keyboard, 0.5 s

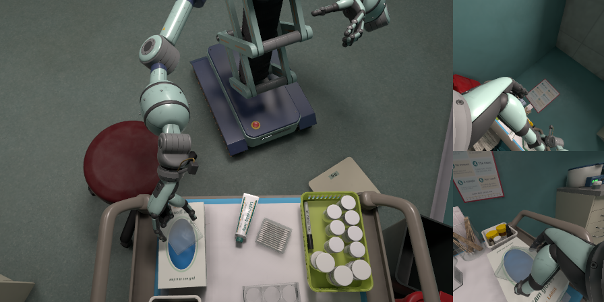R -124 879 149, 39 76 -52, -80 0 -59, 51, tips 15 2 124, 15 91 126, 6 45 64, -10 42 57. L 275 689 642, -83 -5 -55, -55 20 81, 96, tips 15 12 123, 21 -106 124, 4 -106 125, -13 -107 122. Camera 1776, 0 93 38, 100 0 0

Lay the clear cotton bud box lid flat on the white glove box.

R> a1 f3 x15
